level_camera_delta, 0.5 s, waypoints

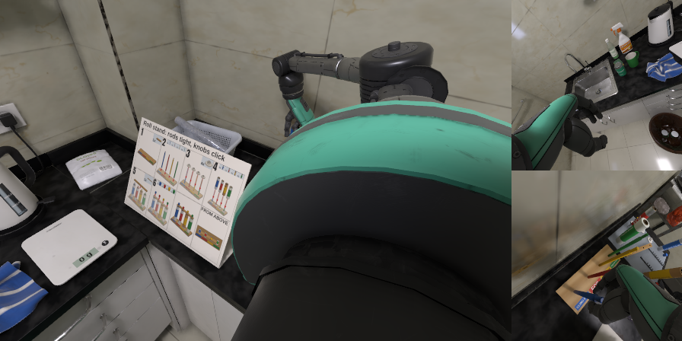R 124 409 684, -31 94 13, 88 34 -34, 7, tips 15 32 124, 15 63 125, 7 45 63, -10 43 56, -22 42 51. L -470 252 -184, 1 100 -1, 95 -1 -32, 30, tips 15 -24 125, 24 -69 126, 6 -69 126, -10 -41 66, -21 -39 59. Base. Head -63 38. Camera 1433, 2 63 78, 100 -2 0

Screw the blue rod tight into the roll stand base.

R500500501499367500503t500497500i500501500m500498505r500498506l500498504 L500500500500500500499t500500500i500501500r500500500l500500499 B500500500
